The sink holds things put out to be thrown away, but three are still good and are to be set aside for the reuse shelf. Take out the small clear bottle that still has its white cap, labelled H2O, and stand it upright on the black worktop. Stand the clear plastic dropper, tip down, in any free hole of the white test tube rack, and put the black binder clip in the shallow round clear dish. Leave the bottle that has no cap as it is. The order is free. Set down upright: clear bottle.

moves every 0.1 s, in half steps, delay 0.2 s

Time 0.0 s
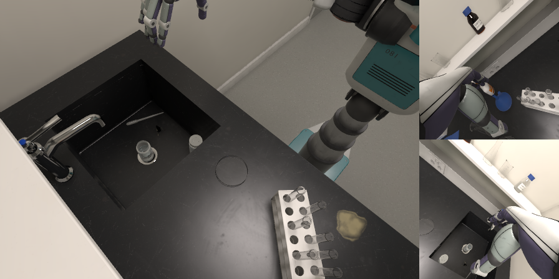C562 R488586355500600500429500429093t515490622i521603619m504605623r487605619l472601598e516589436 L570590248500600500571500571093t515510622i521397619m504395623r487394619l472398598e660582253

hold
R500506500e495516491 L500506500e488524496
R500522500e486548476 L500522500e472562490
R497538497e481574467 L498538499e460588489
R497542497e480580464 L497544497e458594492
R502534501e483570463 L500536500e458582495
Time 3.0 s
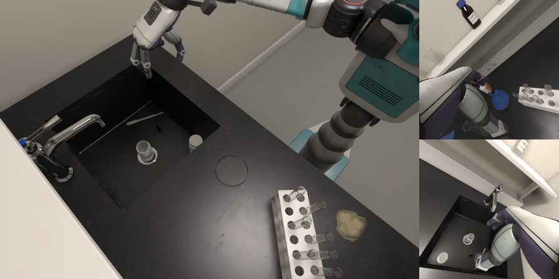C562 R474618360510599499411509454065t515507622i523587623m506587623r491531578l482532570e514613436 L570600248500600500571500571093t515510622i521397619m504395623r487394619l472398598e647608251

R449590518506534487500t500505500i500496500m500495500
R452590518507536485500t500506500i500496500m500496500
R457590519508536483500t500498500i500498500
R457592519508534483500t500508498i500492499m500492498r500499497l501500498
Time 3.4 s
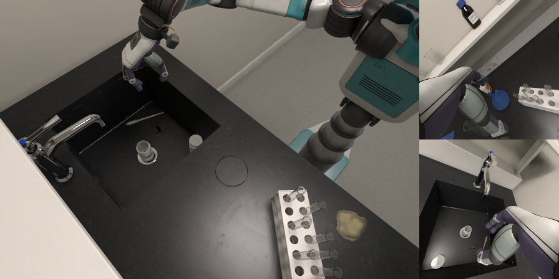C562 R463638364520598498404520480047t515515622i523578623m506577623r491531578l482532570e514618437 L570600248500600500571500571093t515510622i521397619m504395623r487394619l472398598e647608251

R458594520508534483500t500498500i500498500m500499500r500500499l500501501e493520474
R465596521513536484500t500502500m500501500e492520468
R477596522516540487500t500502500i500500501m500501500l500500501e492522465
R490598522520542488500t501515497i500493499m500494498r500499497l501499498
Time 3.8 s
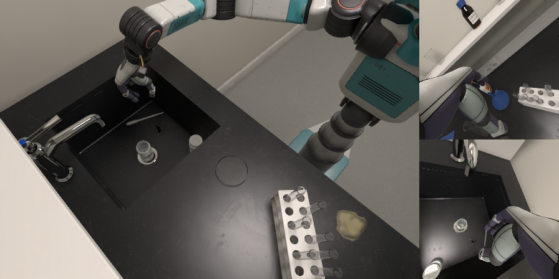C562 R454658368533594497406533508039t515519622i523573623m506572622r491531578l482532570e513623432 L570600248500600500571500571093t515510622i521397619m504395623r487394619l472398598e647608251

R501596524524542489500t500501500i500501500m500501500r500500499l500500501
R508594525526542490500r500500501
R511592524526540490500r500500501l500501502
R509588520522534492500
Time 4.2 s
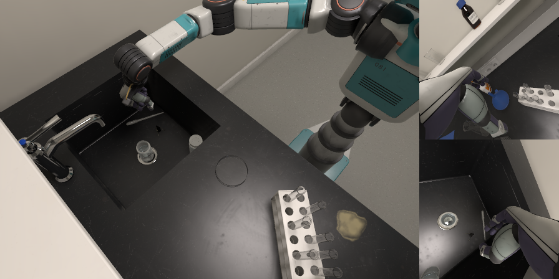C562 R452680374542591500418538542032t516525621i523572623m507572622r491531577l482532569e512629423 L570600248500600500571500571093t515510622i521397619m504395623r487394619l472398598e647608251

R506578512514520496500
R503562505508510499500
R502546501
R500530500
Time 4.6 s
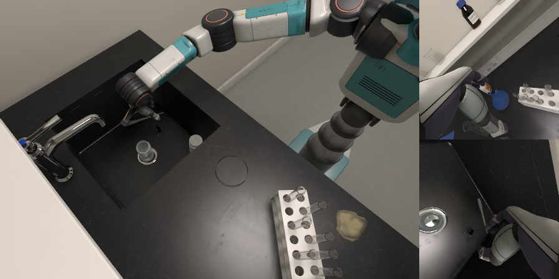C562 R454698377547588503431535563040t515520622i523575623m507575623r491531578l482532571e512636415 L570600248500600500571500571093t515510622i521397619m504395623r487394619l472398598e647608251

R500514500
hold
hold
hold
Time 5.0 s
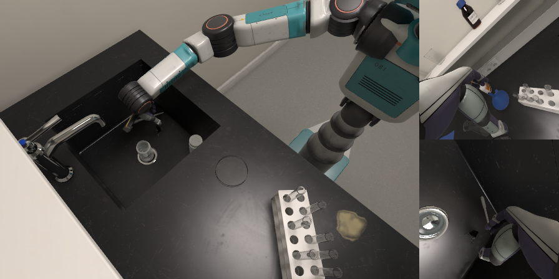C562 R454704377547588503431534564040t515520622i523575623m507575623r491531578l482532571e513639412 L570600248500600500571500571093t515510622i521397619m504395623r487394619l472398598e647608251

hold
R502498501
R502496501
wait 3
Re497490503
Re493480502
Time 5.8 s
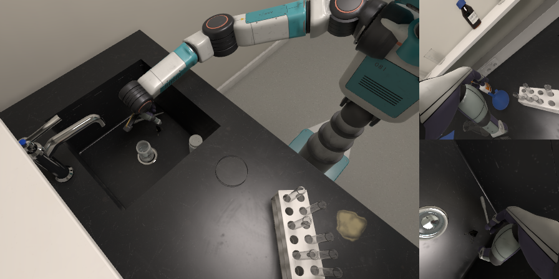C562 R454704378547588503431534564040t515520622i523575623m507575623r491531578l482532571e513639412 L570600248500600500571500571093t515510622i521397619m504395623r487394619l472398598e647608251

Re493474502
Re491472498
Re493470499
Re493472499
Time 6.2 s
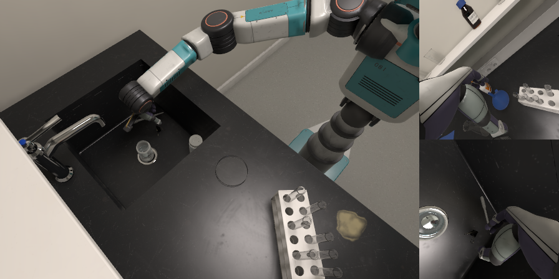C562 R454704377547588503431534564040t515520622i523575623m507575623r491531578l482532571e511636413 L570600248500600500571500571093t515510622i521397619m504395623r487394619l472398598e647608251

Re494472498
Re494472495
Re495472493
Re495472491
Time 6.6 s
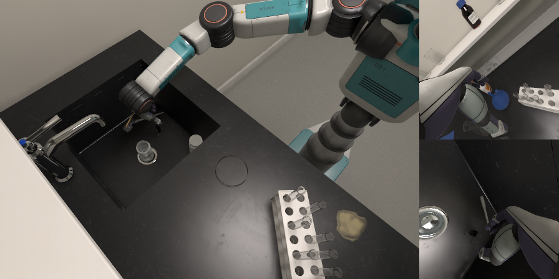C562 R454704378547588503431534564040t515520622i523575623m507575623r491531578l482532571e510630412 L570600248500600500571500571093t515510622i521397619m504395623r487394619l472398598e647608251

Re495472491
Re494474488
Re498474490
Re497474487
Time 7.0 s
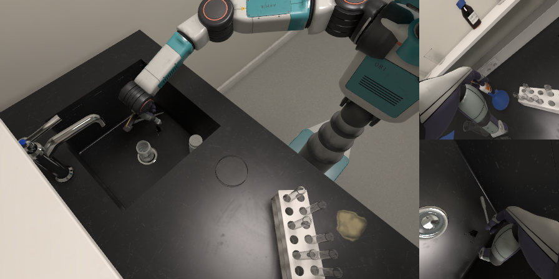C562 R454704378547588503431534564040t515520622i523575623m507575623r491531578l482532571e509623411 L570600248500600500571500571093t515510622i521397619m504395623r487394619l472398598e647608251

Re497474485
hold
hold
hold
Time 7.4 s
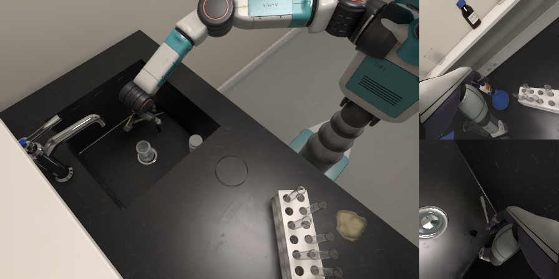C562 R454704378547588503431534564040t515520622i523575623m507575623r491531578l482532571e508618408 L570600248500600500571500571093t515510622i521397619m504395623r487394619l472398598e647608251

hold
hold
R502508504501506506500
R503516505500514513500
R505524507502520517500
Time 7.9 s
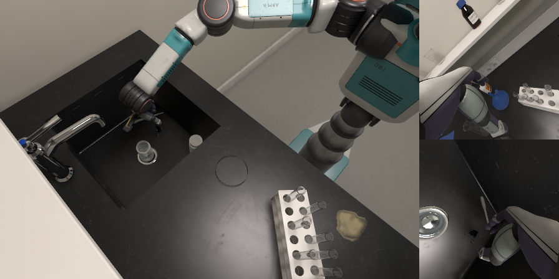C562 R454704378546589503432534565040t515520622i523575623m507575623r491531578l482532571e508617407 L570600248500600500571500571093t515510622i521397619m504395623r487394619l472398598e647608251

R505528507502522520500
R505530507501524521500
R505530507501524521500
R503534505502516514500
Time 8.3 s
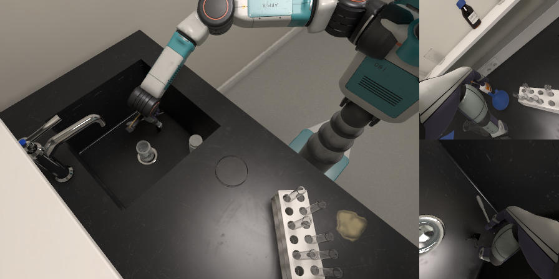C562 R455710379534594498438524575040t515520622i523575623m507575623r491531578l482532571e508618410 L570600248500600500571500571093t515510622i521397619m504395623r487394619l472398598e647608251

R503538503501508508500
R502534501
R502526501
R500514500
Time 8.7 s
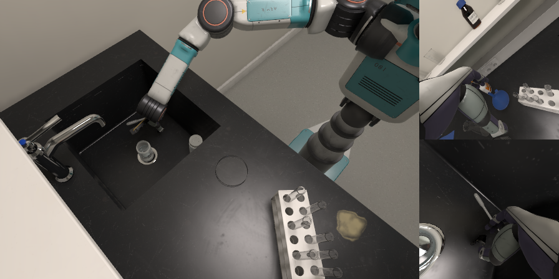C562 R455718380524597495445518581040t515520622i523575623m507575623r491531578l482532571e508622409 L570600248500600500571500571093t515510622i521397619m504395623r487394619l472398598e647608251

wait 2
Ri501500500
Rt500502500i501498500m500499500
Rt500505500i500495500m500496500
Ri500495500
Rt500505500i500494500m500496500
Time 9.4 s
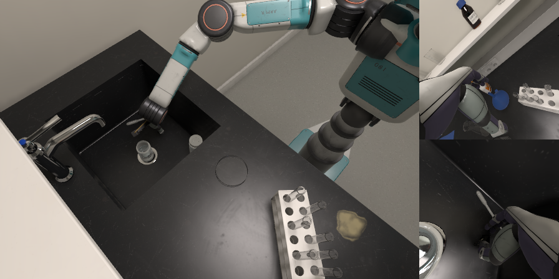C562 R455721380524597495445518581038t515521622i524574623m507574623r491531578l482532571e509624408 L570600248500600500571500571093t515510622i521397619m504395623r487394619l472398598e647608251

Rt500504500i500494500m500496500
Rt500504500i500494500m500496500
Rt500504500i500494499m500496500
Rt500504500i500494499m500496500
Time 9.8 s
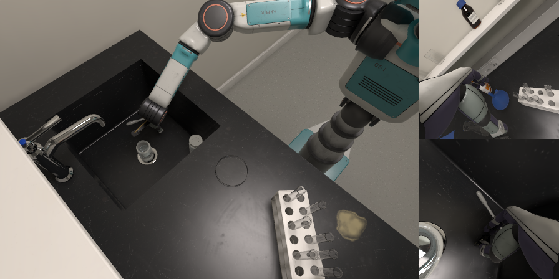C562 R455721380524597495445518581026t515526622i524566623m507569623r491531578l482532571e509624408 L570600248500600500571500571093t515510622i521397619m504395623r487394619l472398598e647608251

Rt500504500i500495499m500496500
Rt499504500i500498500m500496500
Rt499504500m500496500
Rt500505500i500499500m500496500
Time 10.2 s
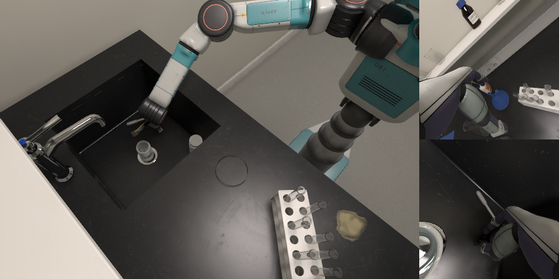C562 R455721380524597495445518581016t516531622i524560622m506564623r491531578l482532571e509624408 L570600248500600500571500571093t515510622i521397619m504395623r487394619l472398598e647608251

Rt500505500i500497499m500496500
Rt500499500i500498500m500496501
Ri500501500m500496500
Rt500498500i500505501m500495500
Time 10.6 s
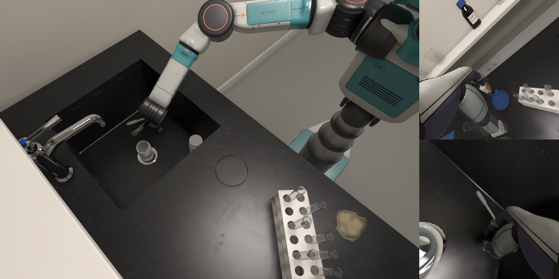C562 R455721380524597495445518581008t515535622i524558622m506559623r491531578l482532571e509624408 L570600248500600500571500571093t515510622i521397619m504395623r487394619l472398598e647608251

Rm500494500
Rt501503499i500498500m500499500
Rt501508498i499494499m500499499r500499497l501500498
Rt500504500i500497499m500498500r500500499l501500500
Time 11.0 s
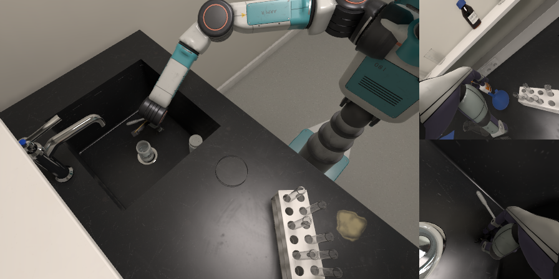C562 R455721380524597495445518581009t515533622i524562623m507553623r491531578l482532571e509624408 L570600248500600500571500571093t515510622i521397619m504395623r487394619l472398598e647608251

Ri500496499
Rt500498500i500495499r500501501
hold
Ri500495499
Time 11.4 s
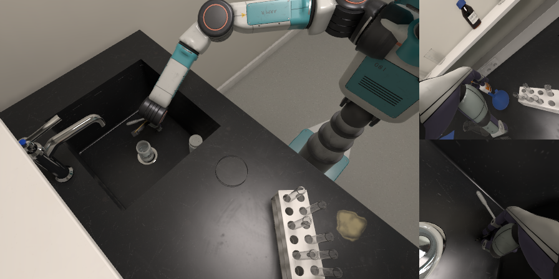C562 R455721380524597495445518581004t515536622i524557622m507552623r491531578l482532570e509624408 L570600248500600500571500571093t515510622i521397619m504395623r487394619l472398598e647608251

Rt500505499i499499500m500498499
Rt501510497i499498499m499496498r500499496l501500498
Rt501510497l501499496
Ri499497499r500499496l502499496
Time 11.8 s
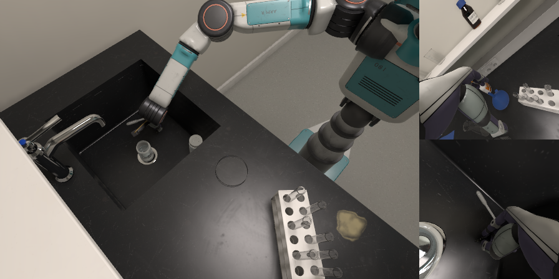C562 R455721380524597495445518581003t515535622i524555621m507551623r492532578l482532570e509624408 L570600248500600500571500571093t515510622i521397619m504395623r487394619l472398598e647608251

R502496501r500499496l502499496
R500488500r500499496l501499496
R500476500r500499496l501499496
R500466500r500499496l501500497
